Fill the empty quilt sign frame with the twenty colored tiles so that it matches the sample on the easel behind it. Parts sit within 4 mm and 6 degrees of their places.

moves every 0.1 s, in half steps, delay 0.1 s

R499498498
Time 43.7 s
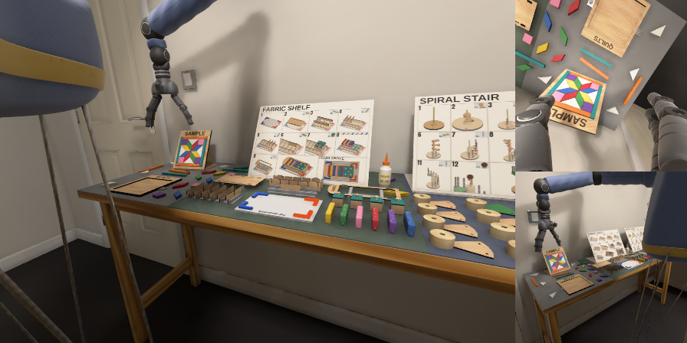C515 R401507512500600499400500503152t500408677i515590678m485590678e492388462

R498498497
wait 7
Rt500501500i500499500m500499500
R497500499t500509500i500491500m500491500e494496501
R495502499t500512500i500488500m500488500e489490502
R493502500500502500500t500511499i500489499m500489499e487486501
R493502500t500508499i500490499m500490499e487488501
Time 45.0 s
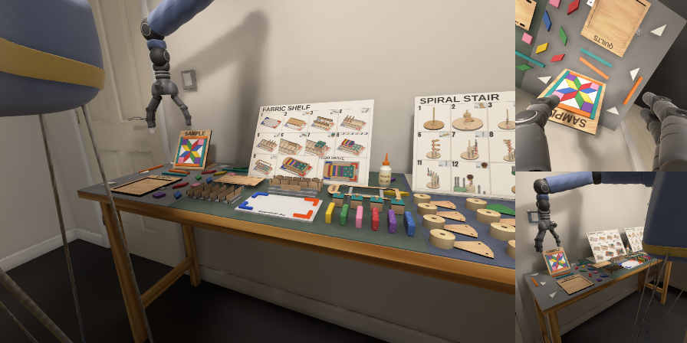C515 R401509512500600499400500504132t500422677i515576678m485576678e490385462

R495500499t500506500i500489500m500489500
R495502499t500506500i500488500m500488500
R493506500500502500500t500506500i500488500m500488500
R491510501500504500500t500507500i500488500m500488500
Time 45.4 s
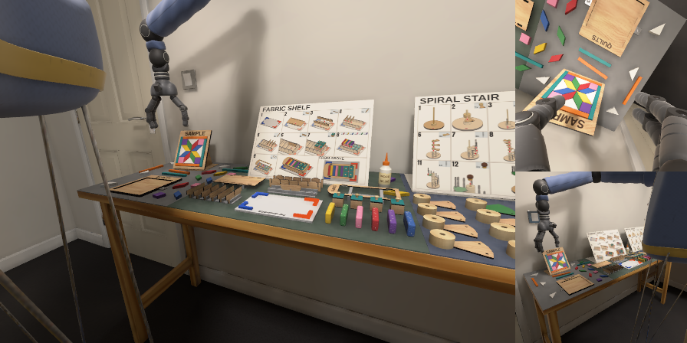C515 R399510512500600499400500505109t500430677i515562678m485562678e488385462

R487514501502506499500t500508500i500488500m500488500
R483518503502506499500t500509500i500488500m500488500
R480518502500506500500t500509500i500488496m500488496
R482520501500506500500t500509500i500488491m500488491
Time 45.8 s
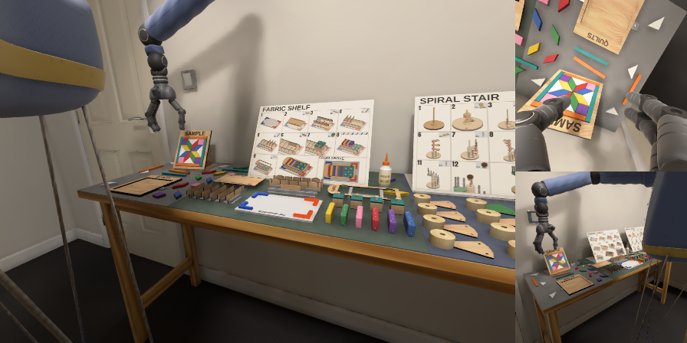C515 R397513513500600499400500508086t500439677i515548677m485548677e485388463

R484520500t500510500i500487484m500487484
R482520501500504500500t500510500i500488487m500488487
R480520502500506500500t500511494i500489492m500489492
R479524503502508499500t500512488i500490497m500490497
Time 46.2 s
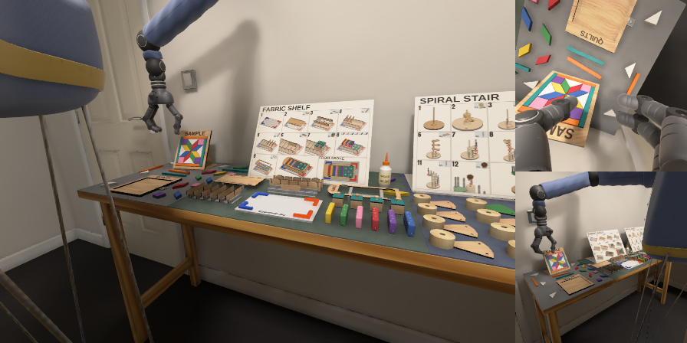C515 R393518514500600499401500512057t500452675i515532661m485532661e482392465

R479526503503508501500t500512484i500490499m500490499e481520507
R479526503501508502500t500512488i500494500m500494500
R480524502500506500500t500509494i500495500m500495500
R479524503500506500500t500507498i500496500m500496500
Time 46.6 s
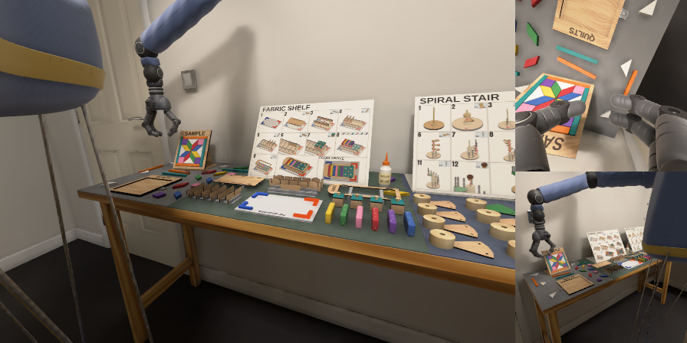C515 R389524515500600499402500518032t500468659i515522660m485522660e477396466

R479524503502506499500t500505500
R479526503502508499500t500505500
R479524503500508500500t500507500
R479524503501508502500
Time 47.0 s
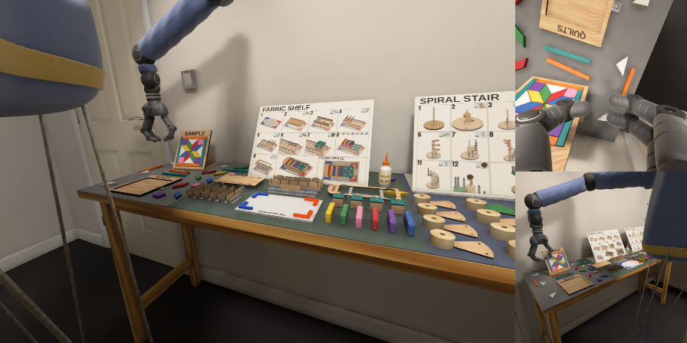C515 R385530516500600499403500523022t500475659i515519660m485519660e472401467

R480526502501506502500t500500499
R481526504502506499500t500501499i500498499m500498499
R479524503502506499500t500502500i500499500m500499500
R478524501500508500500t500502500
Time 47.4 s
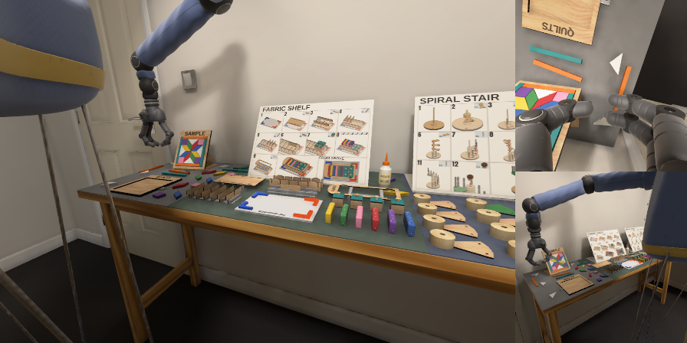C515 R381536517500600499404500528018t500478658i515518660m485518660e468406468

R479524503500508500500t500503499i500498499m500498499
R479526503502506499500t500501500i500501500m500501500
R479526503502506499500i500501500m500501500e472522504
R479526500501506502500t500500501e473522502
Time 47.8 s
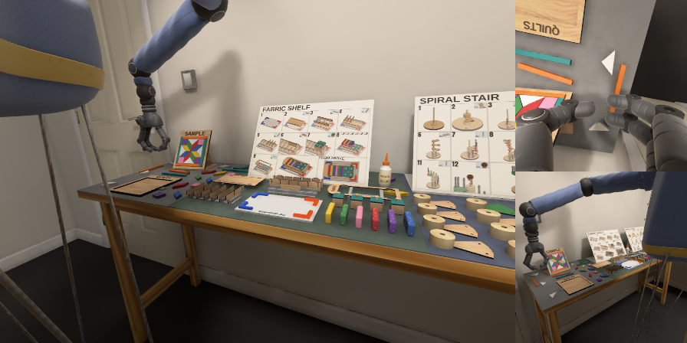C515 R376543518500600499406500533017t500479658i515519660m485519660e463411469

R480522502501508502500
R480520505501508502500
R478528501500506500500
R479522503502506499500
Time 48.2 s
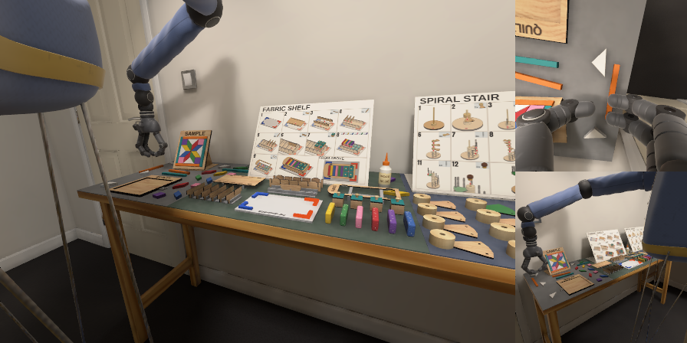C515 R373548519499600499407500537017t500479659i515519660m485519660e458415469

R483518503502506499500
R487516501
R488516500500504500500
R489516502
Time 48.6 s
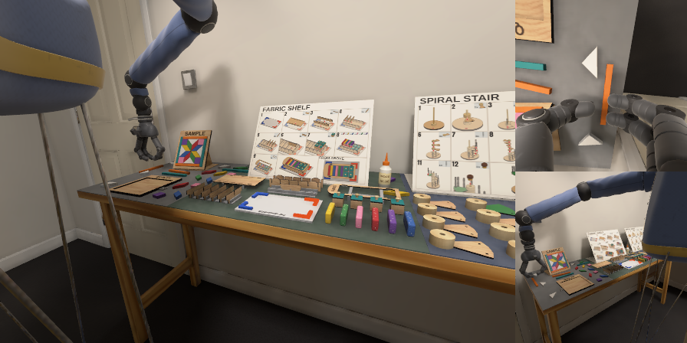C515 R370553520500600499409500541017t500479659i515519660m485519660e454419469

R489516502502504499500
R488514500502504499500
R488510500
R492508498501502502500
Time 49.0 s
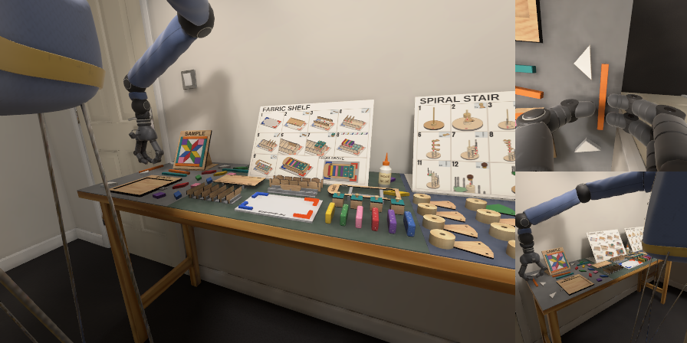C515 R368556521500600499410500543017t500479659i515519660m485519660e451422468

R495504499
R499502498
hold
R496500498
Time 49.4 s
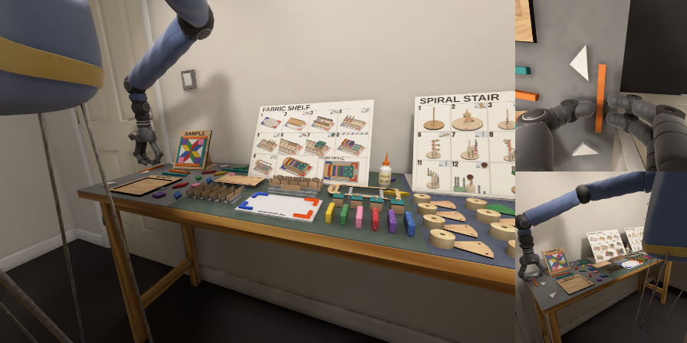C515 R368557521499600500410499543017t500479659i515519660m485519660e452423468

R496500498
hold
hold
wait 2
R497498499
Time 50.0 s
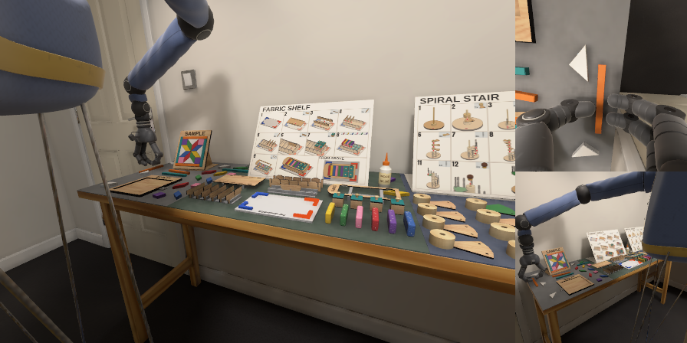C515 R367557521499600500410499543017t500479659i515519660m485519660e451423468

hold
R499502498
R501506497
R501512497
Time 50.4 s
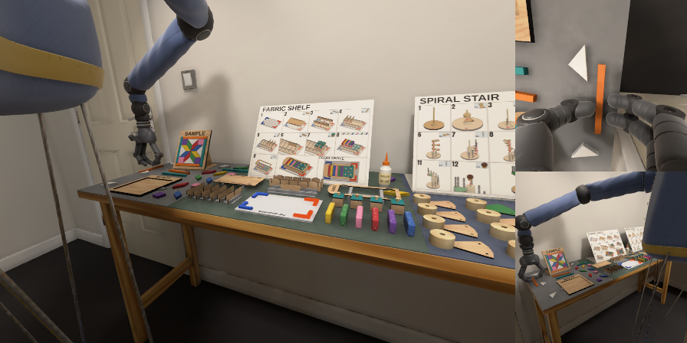C515 R367558521499600500410499543017t500479659i515519660m485519660e451424468

R501514497
R501512497
R499506498
hold
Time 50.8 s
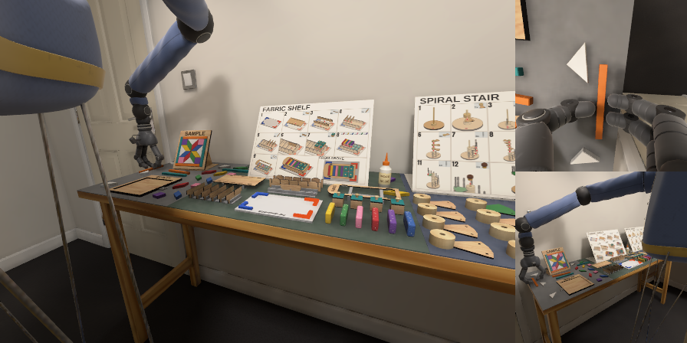C515 R368561521499600500410499543017t500479659i515519660m485519660e451426468

hold
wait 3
R498496497
hold
hold
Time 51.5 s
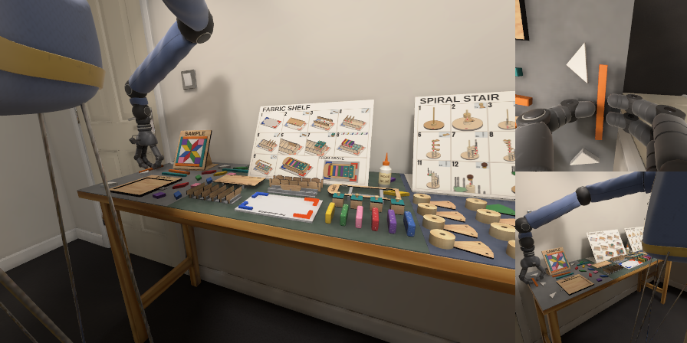C515 R368561520499600500410499543017t500479659i515519660m485519660e451426468

hold
Rt500505500i500495500m500495500
hold
Rt500505500i500495500m500495500
Rt500504500i500495500m500495500
Rt500503500i500495500m500495500
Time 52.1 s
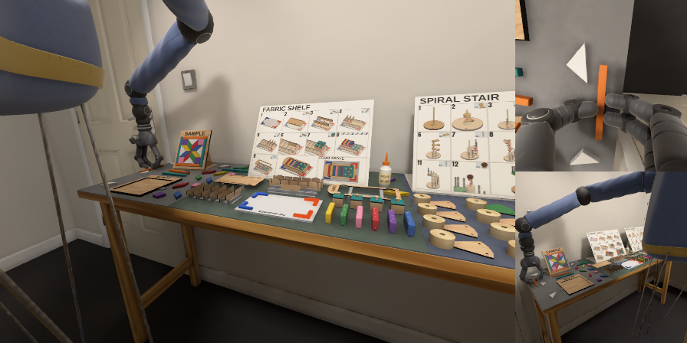C515 R368561521499600500410499543005t500485659i515513660m485513660e451426468

Rt500499500i500500501m500500501
Rt500501498i500499499m500499499
Rt500503497i500498498m500498498
Rt500504497i500497497m500497497
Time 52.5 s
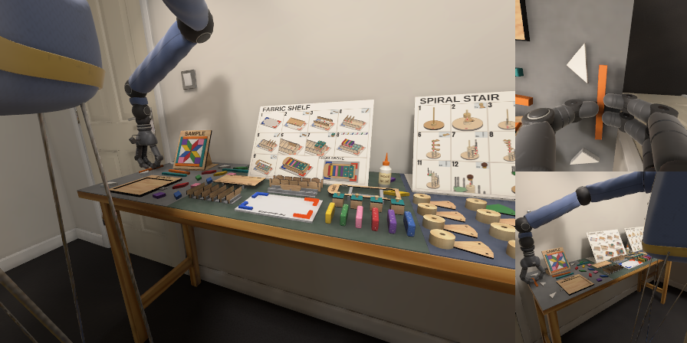C515 R368561520499600500410499543005t500485659i515513660m485513660e451426468

Ri500497498m500497498
Rt500505497i500496498m500496498
Rt500505498
hold
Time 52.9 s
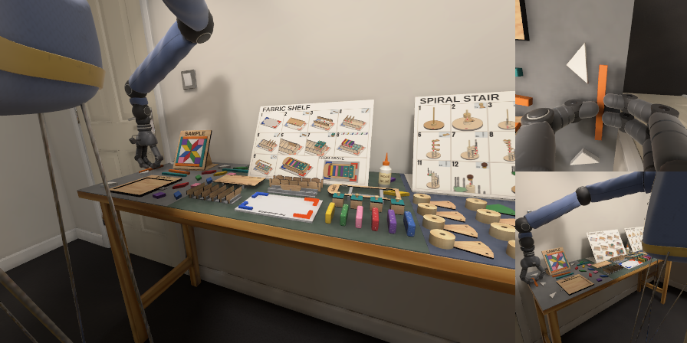C515 R368561520499600500410499543005t500485658i515513660m485513660e451426468

hold
hold
hold
hold
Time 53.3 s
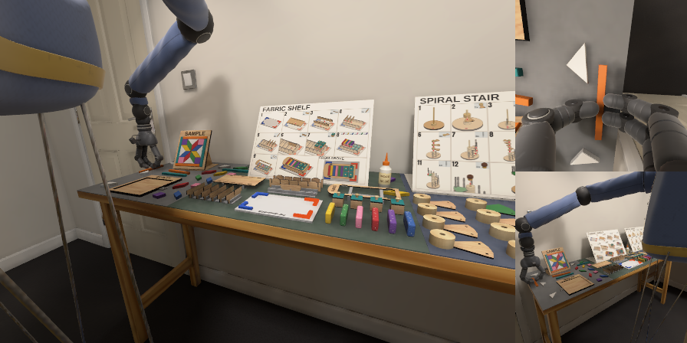C515 R368561521499600500410499543004t500485659i515512660m485512660e451426468

hold
R498496497
R498492497
R499484494500498500500
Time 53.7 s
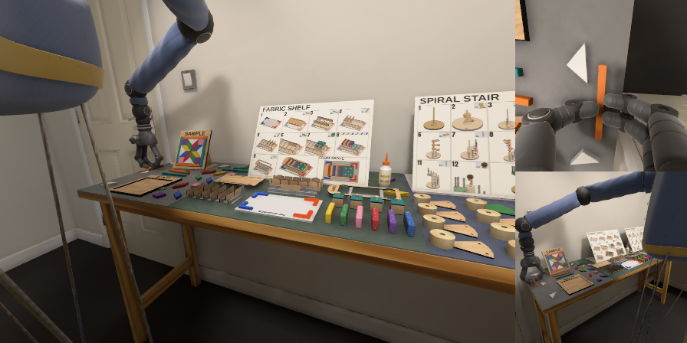C515 R368560520499600500410499543002t500487658i515511659m485511659e451425468

R502474487500492500500t500502499i500497500m500497500e502476503
R505460465499480498500t500501502i500499502m500499502e515462503
R508450438499466498500t500502502i500498502m500498502e532456502
R514456409500450500500t500499501i500500501m500500501e546456503
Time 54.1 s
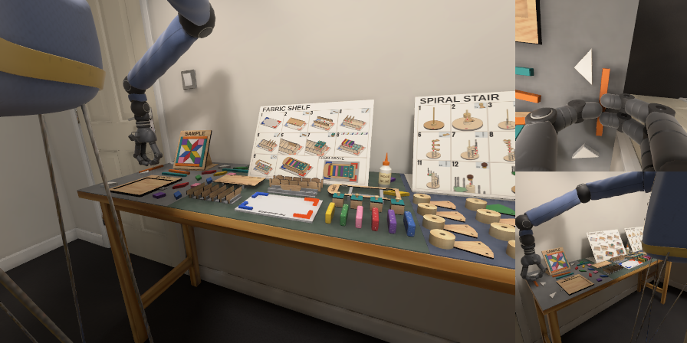C515 R368554515500600500406500534000t500490658i515508660m485508660e456418469

R519470389500440500500t500502499i500498499m500498499e547454501
R515486415497454499500t500504498i500496498m500496498
R504494463497480499500t500504498
hold
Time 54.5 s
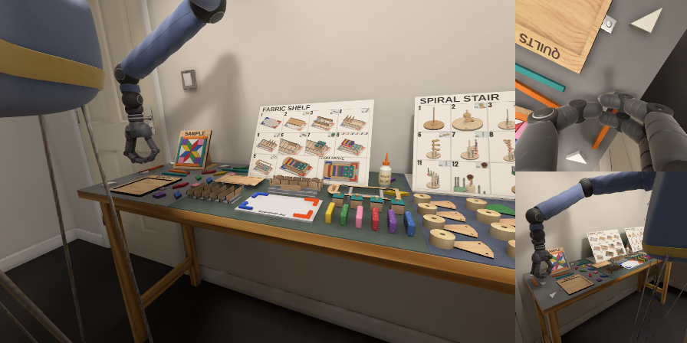C515 R372549497499600500400499500000t500492657i515506659m485506659e463411469

Rt500500501i500500501m500500501
hold
hold
hold
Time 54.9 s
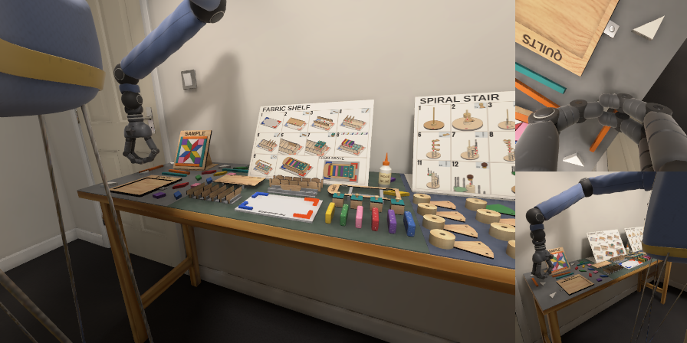C515 R372549498500600499400500500000t500492658i515506660m485506660e463411469

Ri500499499m500499499
hold
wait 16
Rt500499500i500501500m500501500
R498496497t500494500i500506500m500506500
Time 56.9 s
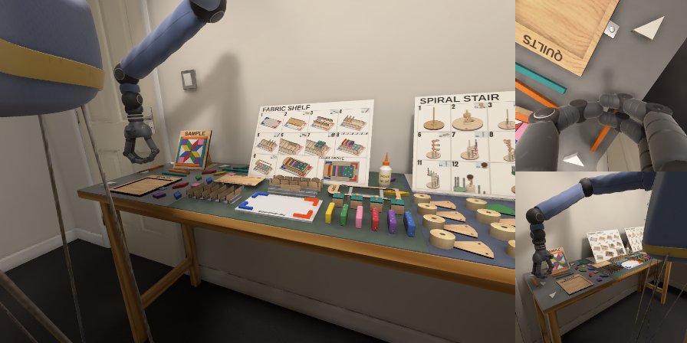C515 R372549498500600499400500500000t500492658i515506660m485506660e463411469

R498494497t500489501i500510500m500510500
R498492501t500490500i500511500m500511500
R497492511500506500500
R493494525500516500500
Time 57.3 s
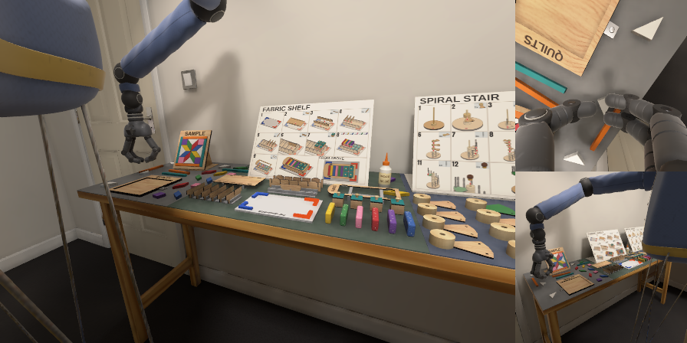C515 R371548499499600499400499504015t500480658i515518660m485518660e463410469

R489512553500532500500t500499500
R486530575500544500500
R485540582502548499500e449552500
R486542575502544499500
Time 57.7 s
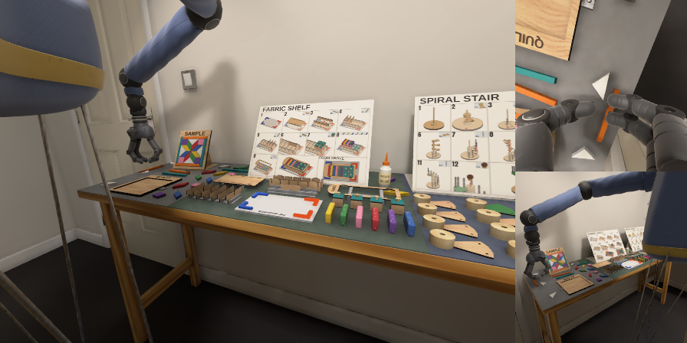C515 R369554513500600499405500530016t500480659i515519660m485519660e456418469

R489536548503528501500
R496530521503514501500
R499516505
R497508499
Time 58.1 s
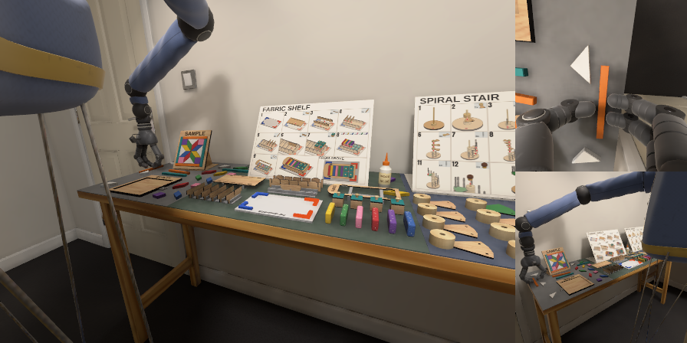C515 R368560520499600499410500543016t500480659i515519660m485519660e451425468

hold
hold
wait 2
R500498500t500505500i500496500m500496500
R498498501t500506500i500495500m500495500
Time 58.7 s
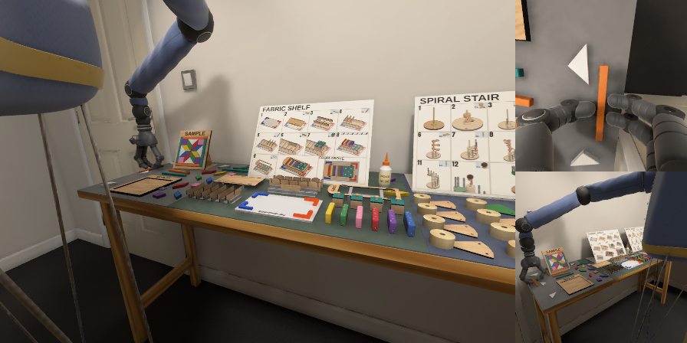C515 R368561520499600500410499543016t500480659i515519660m485519660e451425468

hold
Rt500504500i500495500m500495500
Rt500503500i500495500m500495500
Rt500499500i500500499m500500499
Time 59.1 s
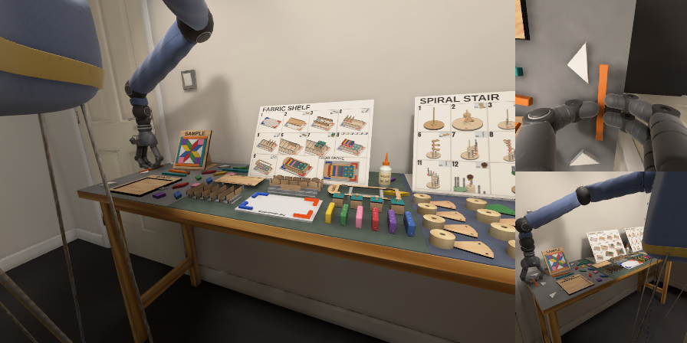C515 R368561520499600500410499543005t500485659i515513660m485513660e451425468

Rt500501498i500499499m500499499
Rt500503497i500498498m500498498
Rt500504497i500497498m500497498
hold
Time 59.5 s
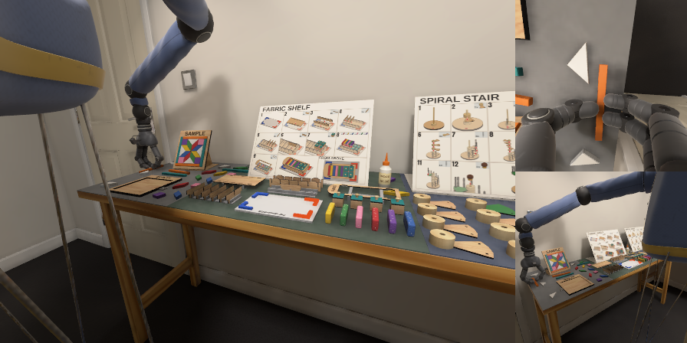C515 R368561520499600500410499543005t500485659i515513660m485513660e451425468

Rt500505497i500496498m500496498
hold
Rm500496499
hold
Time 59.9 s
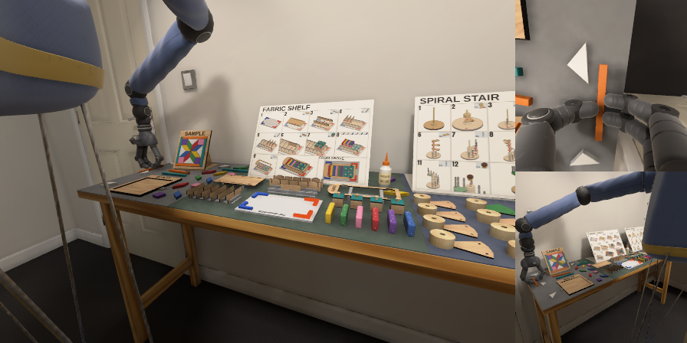C515 R368561520499600500410499543005t500485659i515513660m485513660e451425468

hold
R499494498
R499492498
R499484494500498500500
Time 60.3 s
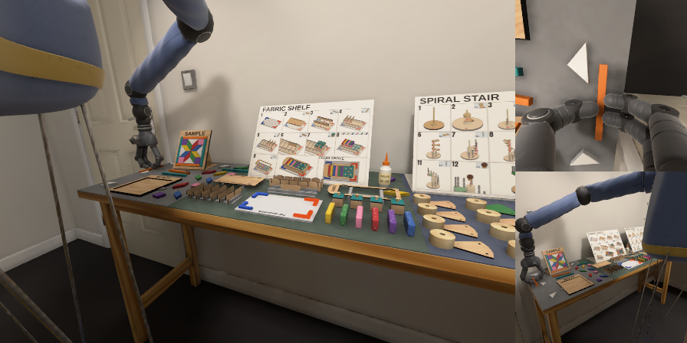C515 R368561520499600500410499543005t500485659i515513660m485513660e451425468

R501474486500492500500
R504458463500480500500
R508450438500466500500e534450503
R515456410500452500500
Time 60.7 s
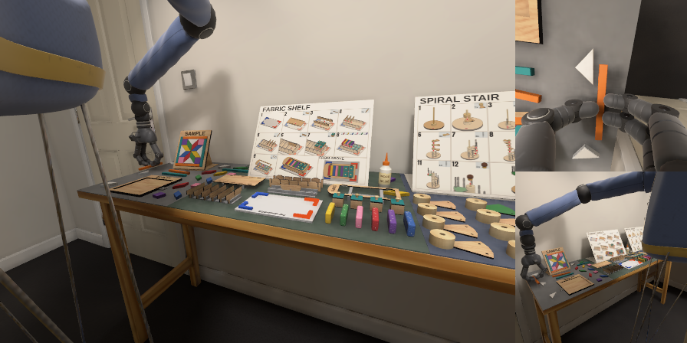C515 R369553513499600500405499530005t500485659i515513660m485513660e457418469

R517470390499440498500
R520484380499434498500
R517494374497430499500
R520498375497430499500e521470497
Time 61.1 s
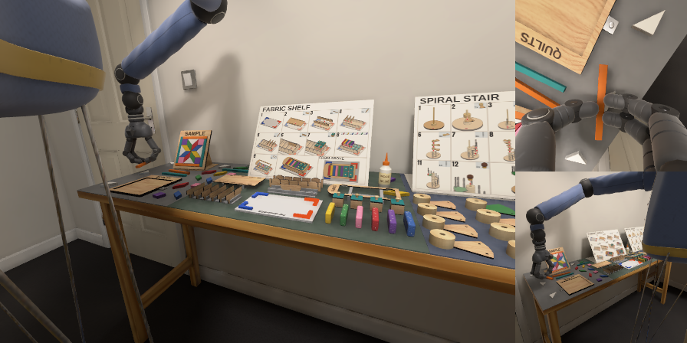C515 R373549489499600501401499483005t500485659i515513660m485513660e467409468

R521500372496430498500e511466498
R519500373499430498500e506470499
R519500373497430499500e502478499
R520508375497432499500
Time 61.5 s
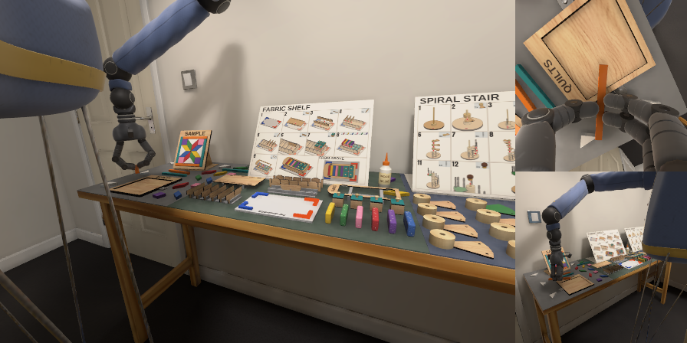C515 R378549463500600500422500437005t500485659i515513660m485513660e468402468

R519516382497436499500
R514526401499446498500
R510530429499460498500e480518502
R506522459499478498500
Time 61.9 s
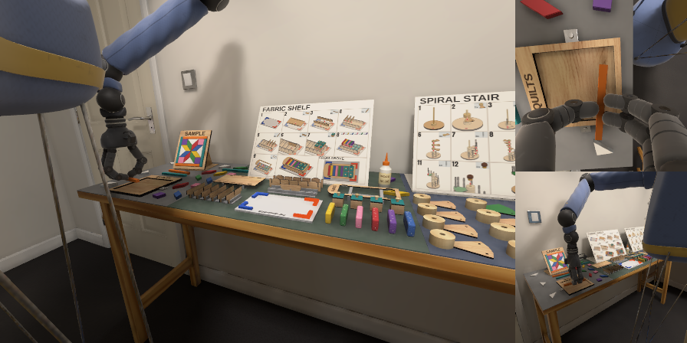C515 R382554442500600500453500412005t500485659i515513660m485513660e465404468

R502510483497492499500
R499502494
hold
hold
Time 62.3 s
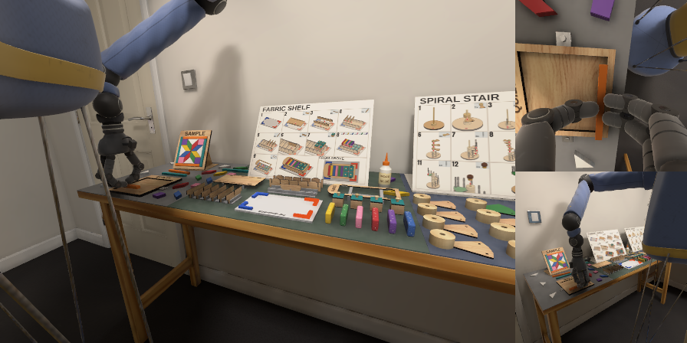C515 R382556440500600499456499410005t500485659i515513660m485513660e464405468

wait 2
R502502499
R502506499500498500500
R502512499
R499516498
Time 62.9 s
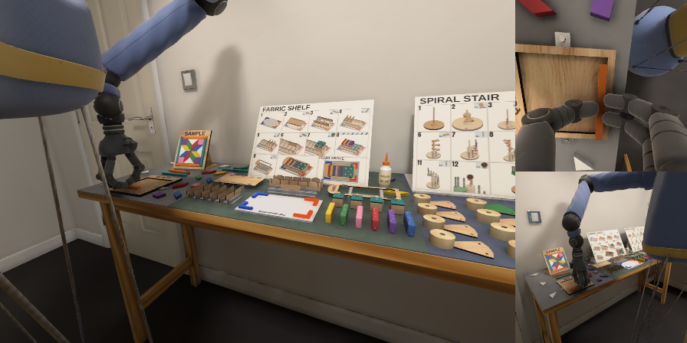C515 R382557440500600499457499410005t500485659i515513660m485513660e465407468

R496514498
R494506497
R495500499i500497499m500496497
R495498499
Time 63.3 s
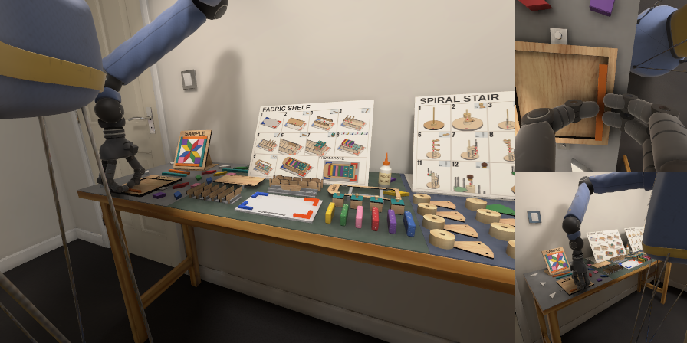C515 R382560440500600499457499410005t500485659i515513660m485513660e464409468

hold
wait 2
Rt500502499i500498500m500498499
Rt500499500i500499500m500499500
R499494498t500498500i500502500m500502500
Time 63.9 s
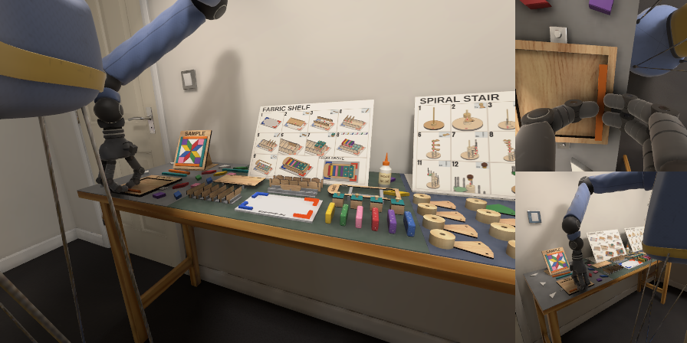C515 R382560440500600499457499410006t500484659i515513660m485513660e464409469

R500490500t500497500i500504500m500504500
R503478512t500495500i500506500m500506500
R510468529
R524464560t500498500e541458495
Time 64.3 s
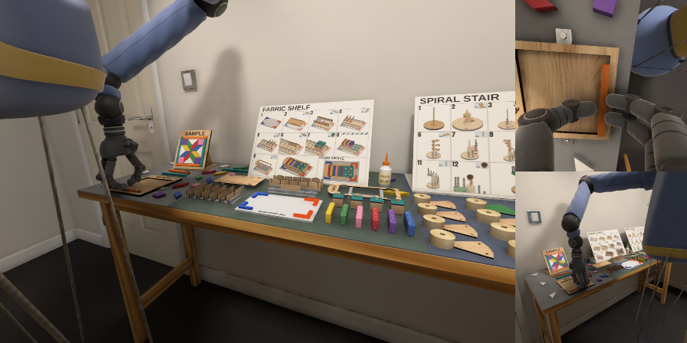C515 R383556443500600499457499410015t500480659i515518660m485518660e467405468

R532466588e549456492
R540476609e552470490
R543492614e564508491
R544498620502502499500e564526491
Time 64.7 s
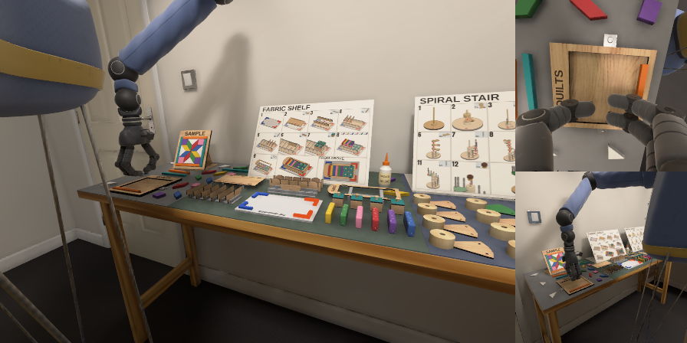C515 R392551468500600498457499410017t500479659i515519660m485519660e478400466

R544506616
R538520601
R531530586
R520536555
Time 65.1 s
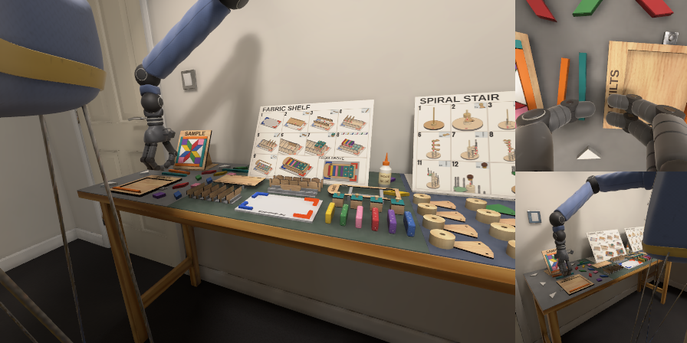C515 R400557489500600498456499410017t500479659i515519660m485519660e484405465

R508530525e507540500
R501518506
R500508500
R499502498
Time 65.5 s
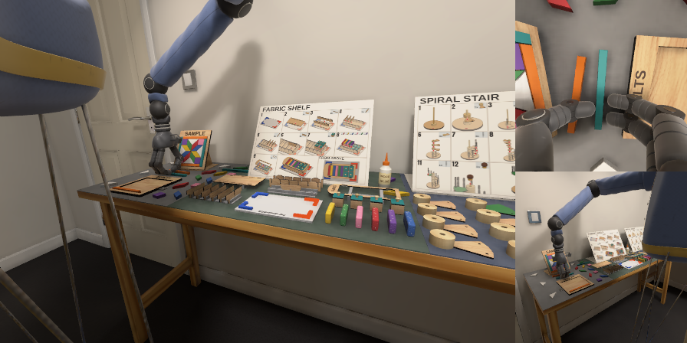C515 R401560491500600499456499410017t500479659i515519660m485519660e485410465

hold
hold
hold
Rt500506500i500495500m500495500
hold
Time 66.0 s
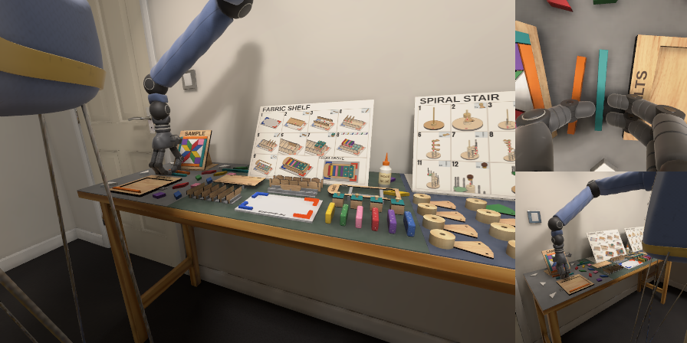C515 R401561491500600499456500410014t500481659i515518660m485518660e485410465

Rt500505500i500495500m500495500
Rt500504500i500495500m500495500
Rt500503500i500495500m500495500
Rt500499499i500499499m500499499
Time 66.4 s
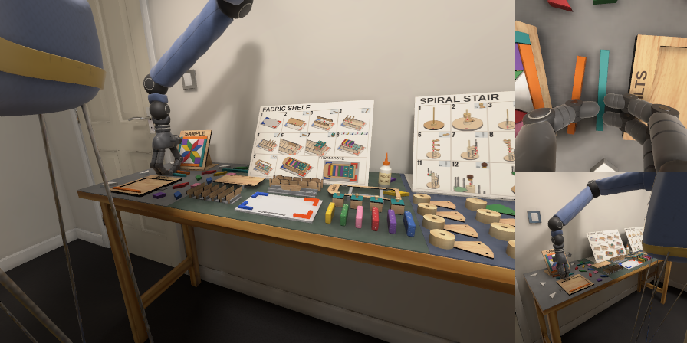C515 R401561491500600499456500410005t500485660i515513661m485513661e485410465

Rt500502497i500499498m500499498
Rt500504497i500498498m500498498
Rt500504497i500497498
Rt500505497i500496498m500496498
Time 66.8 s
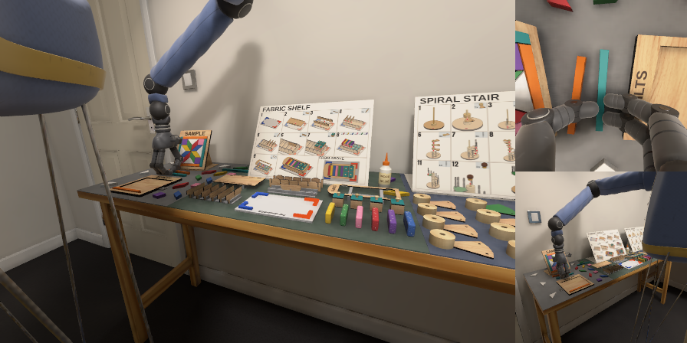C515 R401561491500600499456500410005t500485658i515513660m485513660e485410465

hold
hold
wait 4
R497494499
R496492498
